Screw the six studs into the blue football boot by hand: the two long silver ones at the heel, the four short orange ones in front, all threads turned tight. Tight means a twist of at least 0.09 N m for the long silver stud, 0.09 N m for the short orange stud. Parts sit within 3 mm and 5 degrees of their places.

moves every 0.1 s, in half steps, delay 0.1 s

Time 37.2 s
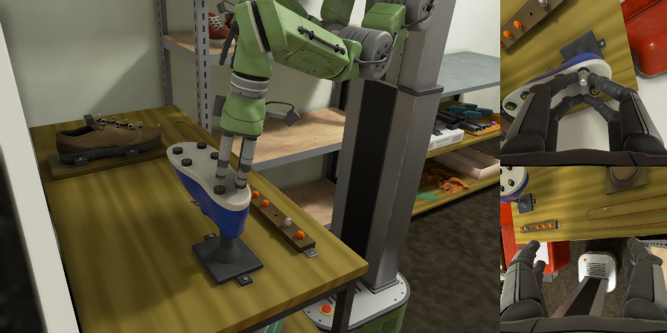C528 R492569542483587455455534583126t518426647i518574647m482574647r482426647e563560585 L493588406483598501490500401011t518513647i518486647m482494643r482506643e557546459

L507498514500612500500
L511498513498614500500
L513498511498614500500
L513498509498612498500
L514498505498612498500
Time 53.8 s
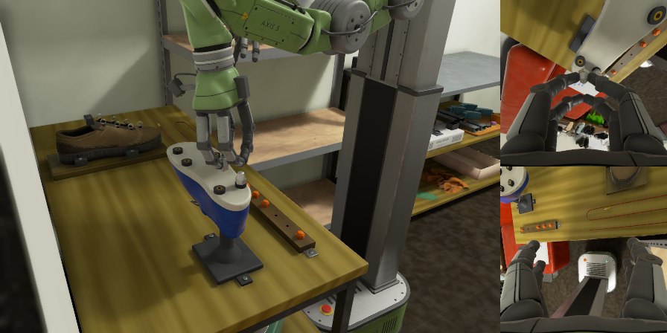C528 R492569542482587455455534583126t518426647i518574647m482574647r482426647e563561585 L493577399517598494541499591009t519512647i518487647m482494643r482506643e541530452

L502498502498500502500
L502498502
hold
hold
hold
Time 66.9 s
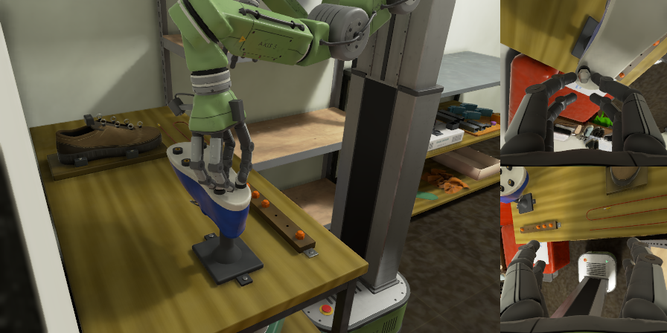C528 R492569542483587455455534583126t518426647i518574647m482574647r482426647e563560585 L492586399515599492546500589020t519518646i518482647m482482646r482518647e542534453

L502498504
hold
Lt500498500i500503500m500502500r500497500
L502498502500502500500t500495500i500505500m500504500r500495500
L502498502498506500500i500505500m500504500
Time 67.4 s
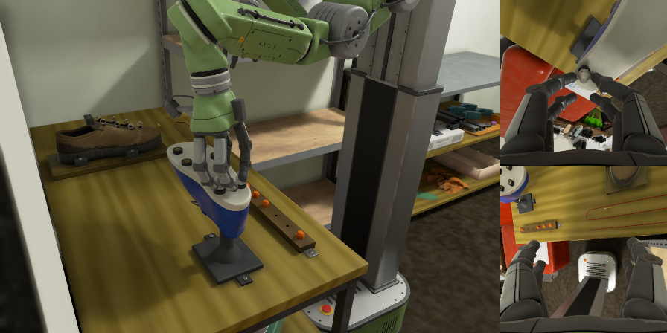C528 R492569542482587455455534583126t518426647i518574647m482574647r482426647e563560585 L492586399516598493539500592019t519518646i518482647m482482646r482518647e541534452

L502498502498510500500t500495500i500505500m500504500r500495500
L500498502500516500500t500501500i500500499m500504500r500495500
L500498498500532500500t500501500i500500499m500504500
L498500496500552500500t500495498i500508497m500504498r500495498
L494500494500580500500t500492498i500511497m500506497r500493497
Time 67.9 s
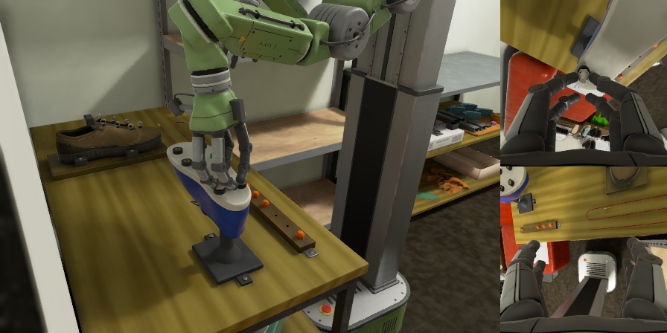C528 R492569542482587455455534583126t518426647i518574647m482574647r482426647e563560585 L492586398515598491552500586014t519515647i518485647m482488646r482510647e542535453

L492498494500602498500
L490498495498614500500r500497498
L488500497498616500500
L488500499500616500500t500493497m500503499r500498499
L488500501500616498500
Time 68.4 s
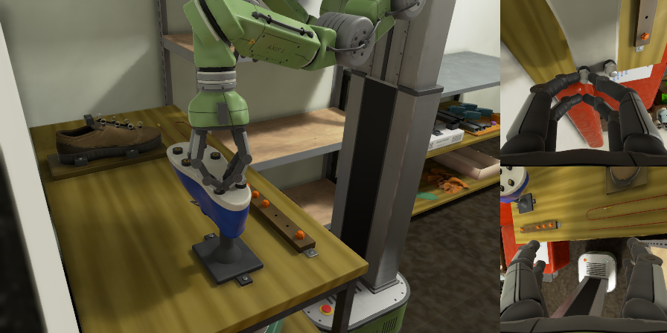C528 R492569542482587454455534583126t518426647i518574647m482574647r482426647e563560585 L489586397501598482600500505010t519513647i518487646m482492644r482506644e547540456

L486500505498618498500
L488500509498618500500i500510496m500504499r500496498
L491500511500616500500t499491496i500511495m500505498r500495497
L493500512500616500500i500513495m500506498r500494497
L495500514500616500500t499490496i500514494m500507497r500493497
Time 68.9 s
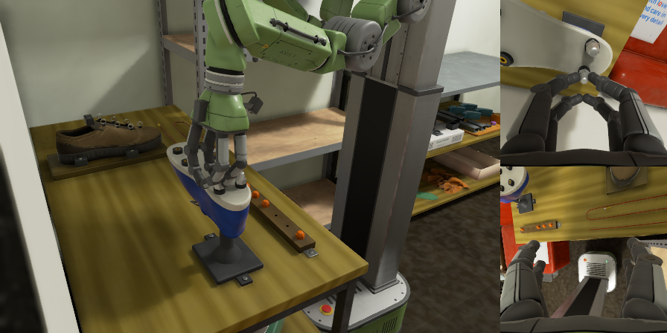C528 R492569542482587454455534583126t518426647i518574647m482574647r482426647e563560585 L486586398487598489563500422009t519513647i518488646m482493644r482506644e550540456

L497500514500616500500
L499500516498618500500t500489495i500515493m500508496r500492496
L501500516498618500500
L505500516500618498500
L507500514500614498500
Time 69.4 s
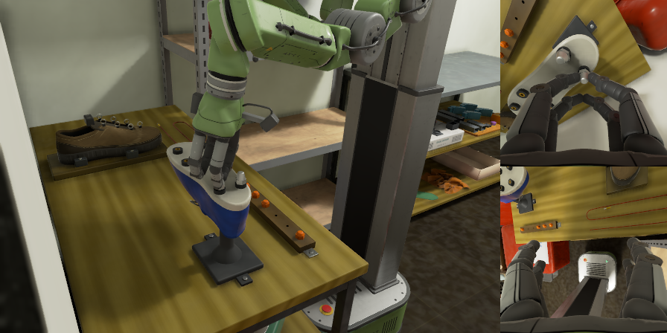C528 R492569542482587454455534583126t518426647i518574647m482574647r482426647e563560585 L485586402484598506464499407009t519513646i518488646m482494644r482505644e549536452

L509500512500604500500
L509498510500586500500
L506498508500550500500
L502498506500520500500
Li500517493m500509496r500491496
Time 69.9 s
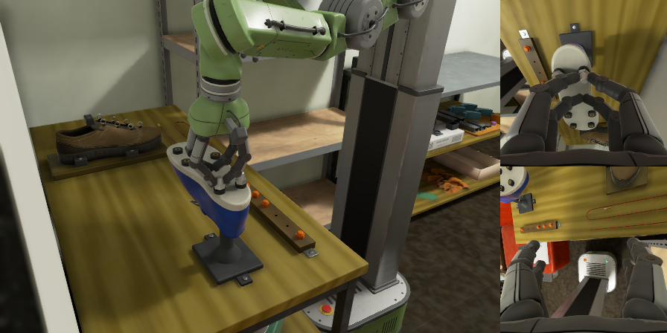C528 R492569542482587455455534583126t518426647i518574647m482574647r482426647e563560585 L487586404493599516408500461009t519512646i518487646m482494644r482505644e546529449

Lt499489495i500518492r500490495
L500498504500498500500t499492497i500514495m500507497r500492497
Lt500497499i500505499m500502499r500497499
L498498504500494500500t500501500i500499500m500499500r500501500
L498496504500486500500t500501500i500499500m500499500r500501500
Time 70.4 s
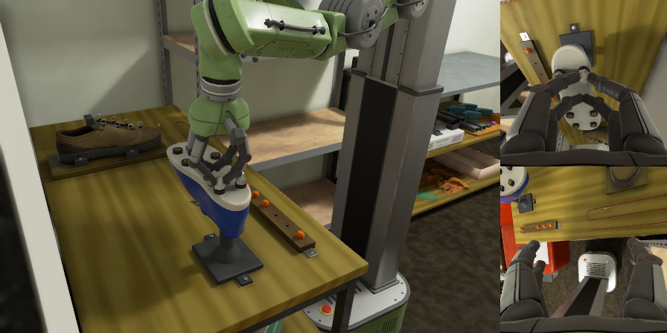C528 R492569542482587455455534583126t518426647i518574647m482574647r482426647e563560585 L487586404493598516407500463010t519513646i518487646m482493644r482505644e546529449

L498494502500470500500t500502500i500499500m500498500r500502500
Re498502500 L494492498500438500500t500502500i500498500m500498500r500502500e508510508
L494492494500408500500t500503500i500497500m500497500r500504500e513520511
L494494492500392500500r500503500e513528515
L495496490500390502500t500502500m500495501r500506501e513530515
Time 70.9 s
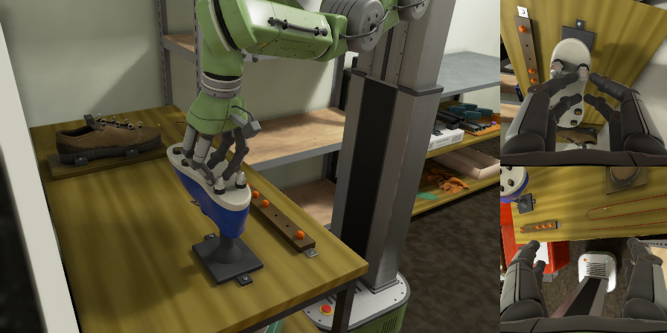C528 R492569542482587455455534583126t518426647i518574647m482574647r482426647e563561585 L485585403488599512430500428016t519516646i518484647m482490644r482509644e548531450

L497496488500390502500m500494502r500507502
L499498488500388502500t500501500m500494502r500506502
L501498488500388500500r500505501
L503498490500390500500i500499500
L508498492500390502500
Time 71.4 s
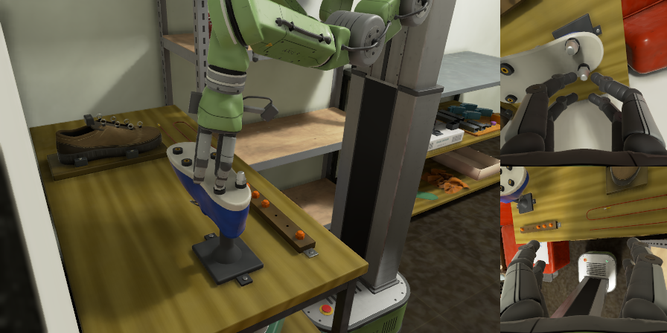C528 R492569542483587455455534583126t518426647i518574647m482574647r482426647e562561585 L485585399483598496522500402020t519518646i518482647m482483646r482517646e550538454

L510498491500390502500m500499500
L512498493502388502500
L512498495500390500500
L516500497500390500500
L516498499500390500500
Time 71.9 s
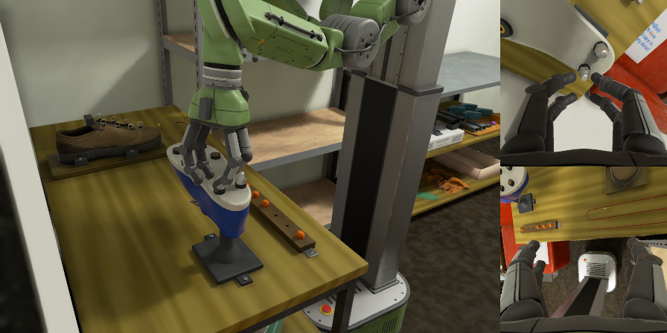C528 R492569542482587455455534583126t518426647i518574647m482574647r482426647e562561585 L487585397494598484593500464021t519518646i518481647m482482646r482518646e548540456

L514498503500388502500
L514500505500390502500
L515504509500390502500
L513504509500392500500
L511504509500406500500
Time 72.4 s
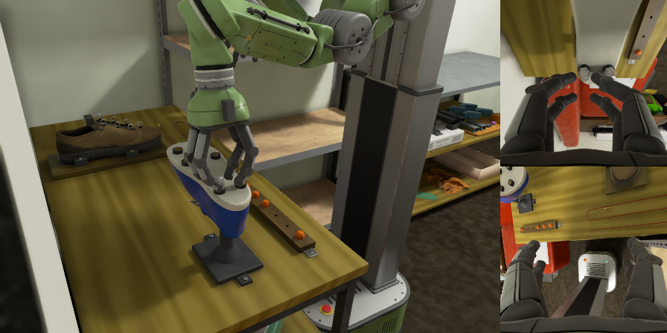C528 R492569542482587454455534583126t518426647i518574647m482574647r482426647e562561585 L491585397510598485581501558021t519518646i518481647m482482646r482518646e544537455

L506502508500428500500
L504502508500458502500
hold
hold
hold
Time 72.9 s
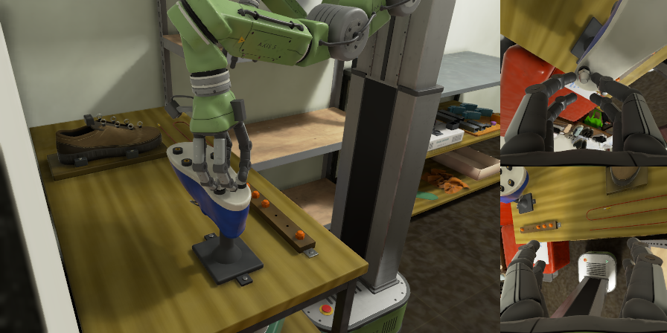C528 R492569542483587455455534583126t518426647i518574647m482574647r482426647e562561585 L492586399516598493539501592021t519518646i518481647m482482646r482518646e542535452

L502498502
Lt500498500i500503499m500502500r500498500
L502500500500502500500t500496500i500505499m500504500r500496500
L502500500500504500500t500496500i500505500
L502498500500508500500t500496500i500504500m500504500r500496500
L502498500500516500500t500501500i500504500m500504500r500496500
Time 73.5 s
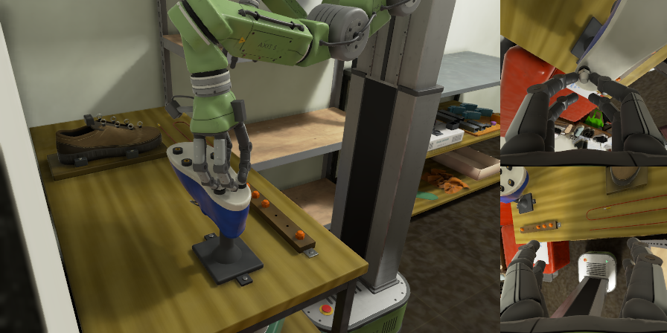C528 R492569542483587455455534583126t518426647i518574647m482574647r482426647e562561585 L492586399516598492541500591014t519515647i518485646m482485646r482515646e542535452

L500498498500532500500i500500501m500504500r500496500
L498498496500552500500t500499500i500501500m500501500r500499500
L496498496500578498500t500491497i500511495m500509496r500491496
L494498494500600498500t500488495i500516493m500512494r500488494
L490498497500610500500t500494498i500509497m500505498r500496498
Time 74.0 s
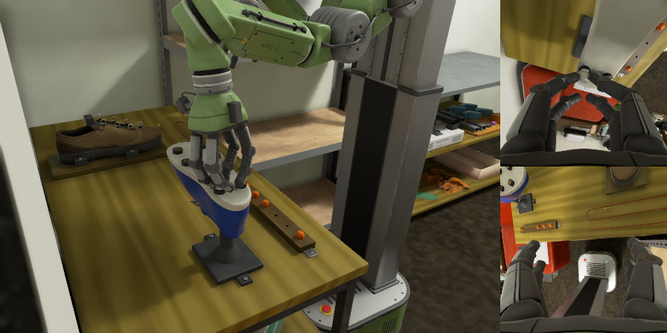C528 R492569542483587455455534583126t518426647i518574647m482574647r482426647e562561585 L491586397512598488572500570012t519514647i518486647m482490645r482510645e543536454

L488498499500612500500i500509497r500499500
L488498501500612500500t499494498i500510496m500502499r500498499
L488500503498612500500t499493498i500511496m500504499r500496499
L488498505498612500500
L490498509500612500500t500492497i500512495m500505498r500495498
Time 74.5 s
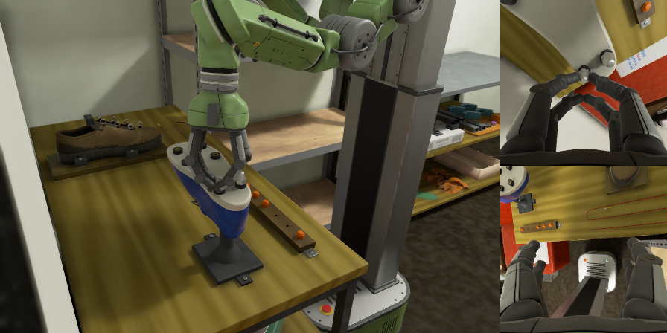C528 R492569542483587455455534583126t518426647i518574647m482574647r482426647e562561585 L488586396496598483597500478010t518513647i518487646m482494644r482507644e548540456

L490500509500612498500
L493500510500612500500t500489496i500515494m500508497r500492497
L495498514500612500500t500488495i500516493m500509496r500491496
L499500514498612500500i500517493m500510496r500490496
L501500514498612500500t500487495i500518492m500511495r500489495
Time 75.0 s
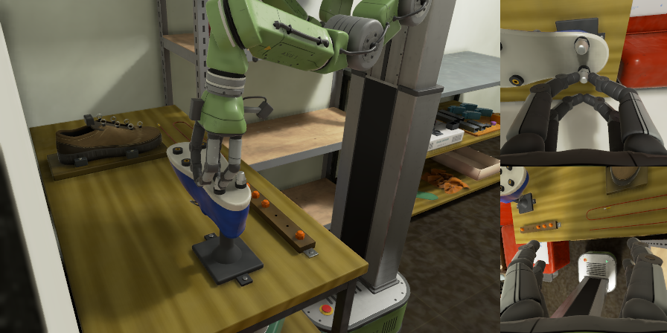C528 R492569542482587454455534583126t518426647i518574647m482574647r482426647e562561585 L485586399484599495534500406009t518513647i518487646m482494644r482506644e550539454

L503500516500612500500
L505500514500614498500
L509500514498614500500
L511500511498612500500
L513500509500610500500
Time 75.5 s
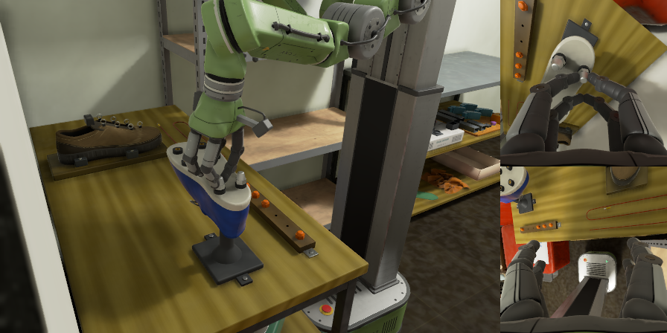C528 R492569542482587454455534583126t518426647i518574647m482574647r482426647e562561585 L485586403487599511438500421009t519512647i518487646m482495644r482506644e548533450

L512500507500600500500t500491496i499514495m500506497r500494497
L510500505500582500500t500492497i499512496m500505498r500495498
L508500504500550500500
L504500502
hold
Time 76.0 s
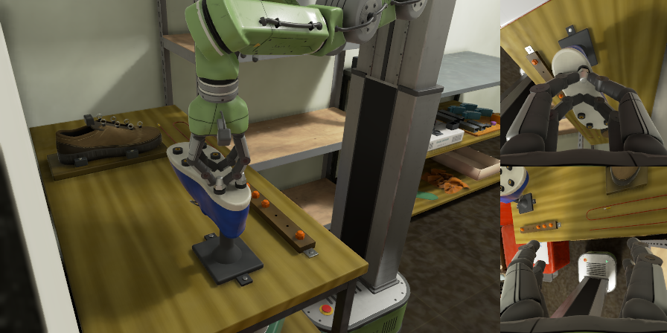C528 R492569542482587454455534583126t518426647i518574647m482574647r482426647e562561585 L488586404498598517401500487009t519513647i518487647m482494644r482506644e545526448

Lt500490496i499514495m500506497r500493497
Lt500492497i499511496r500495498
Lt500497499i500504499m500502499r500498499
L500498502500496500500t500501500i500499500m500499500r500501500
L500496502500486500500t500501500i500499500m500498500r500501500
L498494500500472500500t500502500i500498500m500498500r500502500
L494492498500440500500t500502500i500498500m500498500r500503500
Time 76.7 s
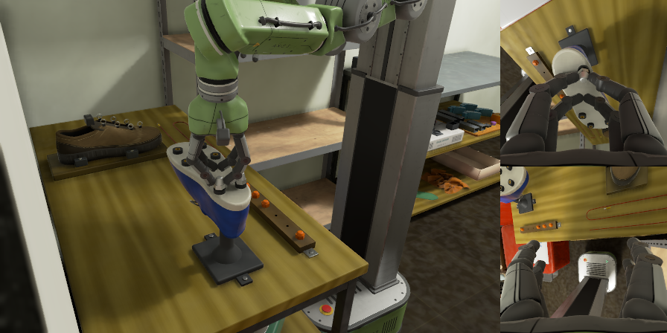C528 R492569542483587455455534583126t518426647i518574647m482574647r482426647e562561585 L488586405498598517401500484013t519514647i518485647m482493645r482508645e545526448

L492490496498412502500t500505500i500495500m500493501r500506501
L492494496498396502500t500504499m500492501r500507501
L492496494500392502500t500502499i500498499m500492501r500507501
L494496492502392500500m500495501r500505501
L495498490502392500500
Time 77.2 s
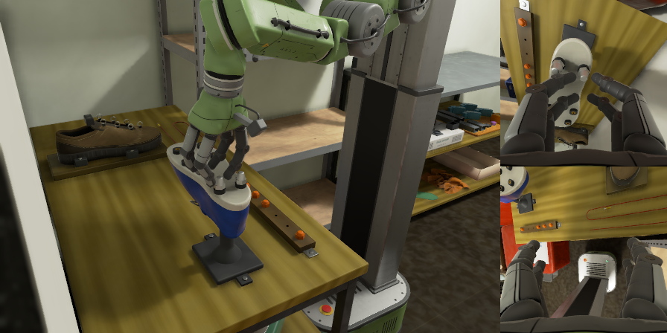C528 R492569542482587455455534583126t518426647i518574647m482574647r482426647e562561585 L485585403486599510438499421022t519519646i518481647m482485646r482515645e548533451

L497498488500394502500r500502501
L501498488500392502500
L503498490500392500500
L505498490500392500500
L508500492500394500500
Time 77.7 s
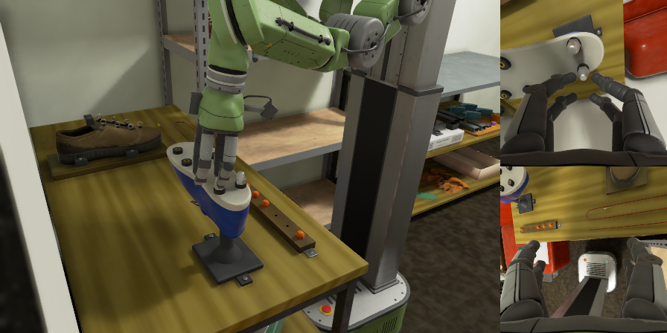C528 R492569542483587455455534583126t518426647i518574647m482574647r482426647e562561585 L485585399483598495529500404021t519519646i518481646m482482646r482518647e550539454

L510498491500394502500
L512498493500392502500
L512498495500392500500
L514498499500392500500
L516498501500394500500
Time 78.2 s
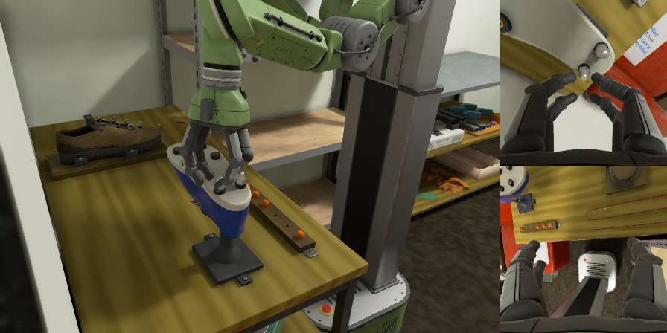C528 R492569542482587455455534583126t518426647i518574647m482574647r482426647e562561585 L487585396495598483595500469021t519519646i518481646m482482646r482518647e548540456

L514500503500394502500
L514502505500394502500
L514504507500392500500
L513504509500396500500
L509502510500410500500
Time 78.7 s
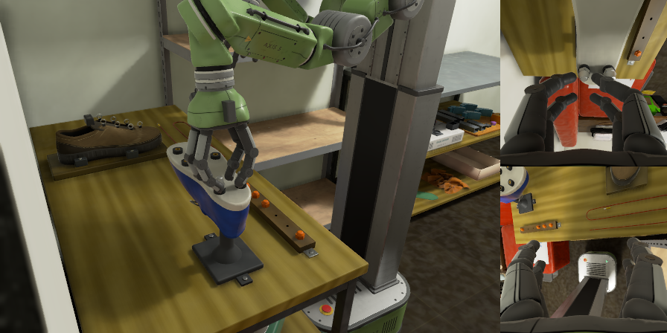C528 R492569542482587454455534583126t518426647i518574647m482574647r482426647e562561585 L491585397512598487574500567021t519519646i518481646m482482646r482518647e542536453

L507504510500430500500
L506502506500460502500
hold
L502498502500498500500
hold
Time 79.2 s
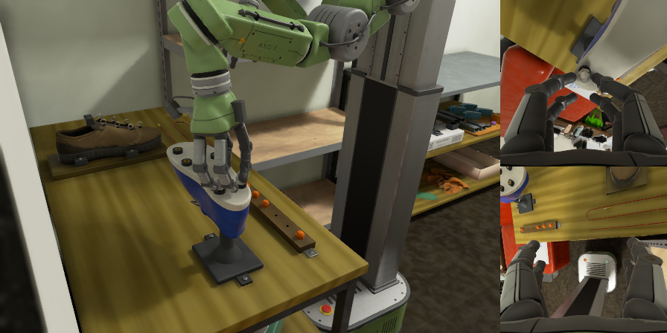C528 R492569542483587455455534583126t518426647i518574647m482574647r482426647e562561585 L492586398516599493540500592021t519519646i518481646m482482646r482518647e542535452

hold
L502498502500502500500t500498500i500502500m500502500r500497500
L502498502500504500500t500496500i500504500m500504500r500495500
L502498502500510500500t500496500r500495500
L500498502500516500500t500496500i500504500m500504500r500495500
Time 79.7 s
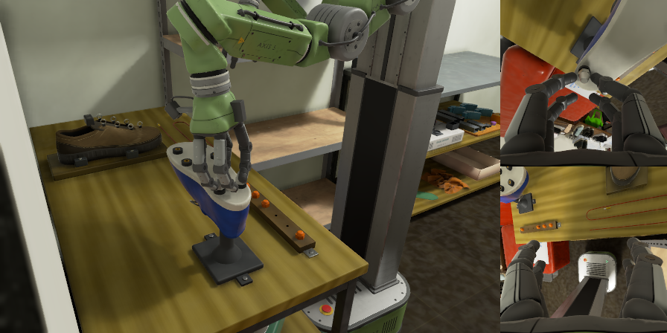C528 R492569542483587455455534583126t518426647i518574647m482574647r482426647e562561585 L492586399516598493541500591018t519517646i518483646m482484646r482516647e541535452

L500498500500532500500t500501500i500504500m500504500r500495500
L498498496500552500500t500501500i500499500m500504500
L494498494500578500500t500495498i500506497m500505498r500494497
L492500494500600500500t500493498i500509497m500506497r500493497
L490498495500610500500r500494497
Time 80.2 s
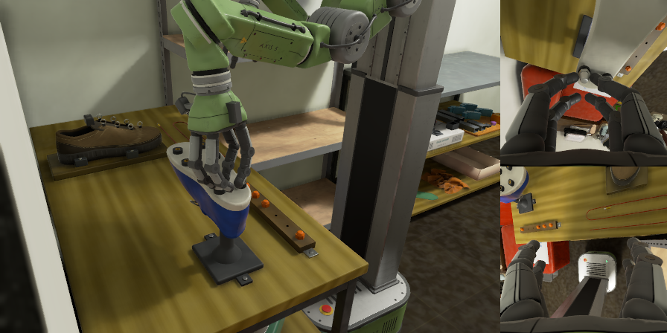C528 R492569542483587455455534583126t518426647i518574647m482574647r482426647e562561585 L491586397512598488572500570013t519515646i518486646m482490646r482509646e543536454

L490498497498612500500t500494498
L488498499498612500500t500493498i500508497m500504499r500496498
L488500503500614500500t500492497i500509496m500506498r500495498
L488500505500614500500t499491497i500511496m500507497r500493497
L488500507500614500500t499490496i500512495m500508496r500492496
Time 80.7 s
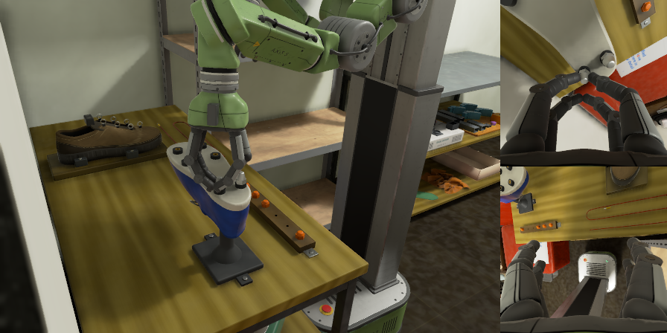C528 R492569542483587454455534583126t518426647i518574647m482574647r482426647e562561585 L488586397496598483597500477010t519513646i518488646m482493644r482506644e548541456

L490498509498614500500i500514495m500509496r500491496
L491500513498612500500t500489495i500515493m500510495r500490495
L493500512500612500500t500488495i500517493m500511495r500488495
L495500514500614498500t500487494i500517492m500513494r500487494e499476486
L499500516500614500500t499486494i500518492m500514494r500486493
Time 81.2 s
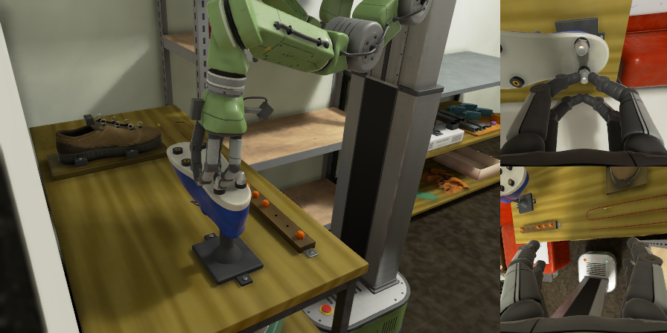C528 R492569542482587454455534583126t518426647i518574647m482574647r482426647e562561585 L485586399484598494532500405009t519513646i518488646m482493644r482505644e550540455

L501500516500614500500t499486494i500520491m500515493r500485492
L505500516500614500500t499485493i500521490m500516492r500484491
L507500514500614500500t500484493i500522489m500517491r500483491
L509500514500614500500t500483492i500524488m500518490r500482490
L511500511500612498500i500525487m500519489r500481489
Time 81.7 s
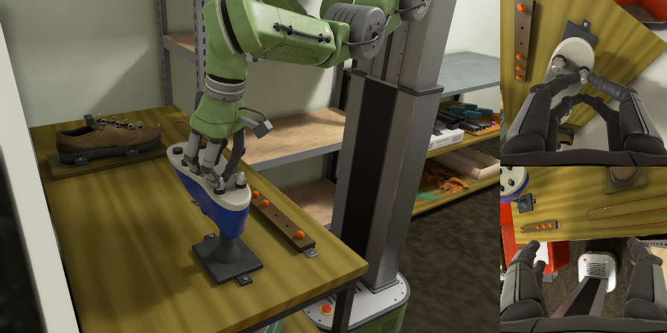C528 R492569542482587455455534583126t518426647i518574647m482574647r482426647e563561585 L486586403488598512429500430008t519512646i518488646m482494644r482504644e547531449

L511500509500600498500
L510500507500582500500t499482491i500527486m500521488r500479488
L506500506500550500500
hold
hold
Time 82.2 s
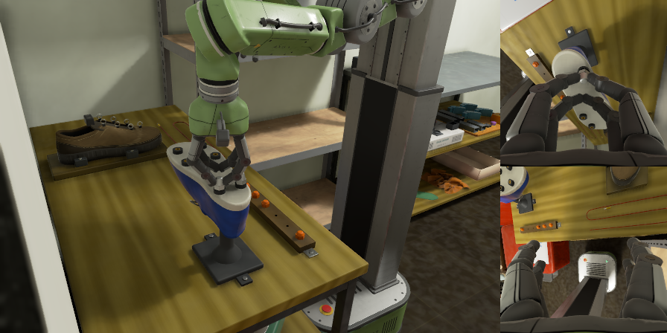C528 R492569542482587455455534583126t518426647i518574647m482574647r482426647e563561585 L488586404498599517401500490008t519512646i518488646m482494644r482504644e545526448

hold
Lt500490496i500515494m500511495r500489495
L500498506500496500500t501500500i500501500m500501500r500499500
L498496504500486500500t500501500i500499500m500499500r500501500
L498494504500470500500t500501500i500499500m500499500r500501500
L494492502502440500500t499502499i500499499m500499499r500502499
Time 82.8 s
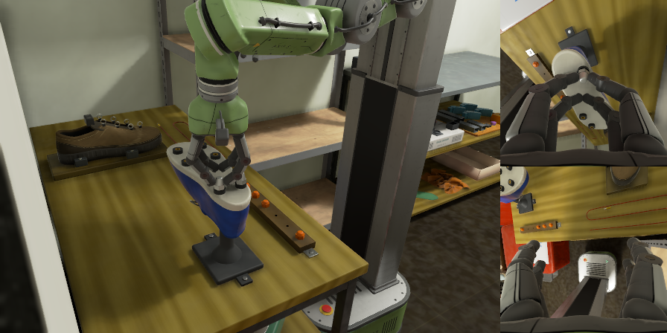C528 R492569542482587455455534583126t518426647i518574647m482574647r482426647e563561585 L488586404497599517401500485012t519513646i518485646m482492645r482506645e545526448

L492492498500410500500t500503499i500499499m500498499r500502499
L492494494500394500500t500504500i500497500m500497500r500503500
L492496494500392502500t500502500i500497500m500495500r500504500
L494496492500392502500t500501501m500494502r500508502
L495498490500392502500t500501501m500494502r500508502
